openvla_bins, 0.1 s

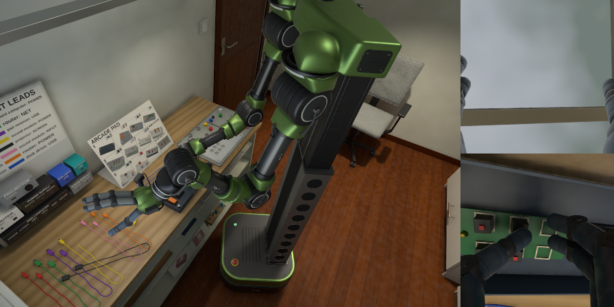R -207 128 1438, -10 78 62, -20 60 -78, 14, tips 0 -14 143, 12 18 147, -12 17 147. L -318 163 676, -89 37 -27, 4 65 76, 126, tips 0 75 145, 12 -74 147, -12 -74 147. Base. Camera 1184, 7 -69 -72

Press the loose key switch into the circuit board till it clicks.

128 128 128 128 128 128 40 128 128 128 128 128 128 128 128 128 128 128 128 128 128 128 255 128 128 128 128 128 128 128 128 128 128 128 128
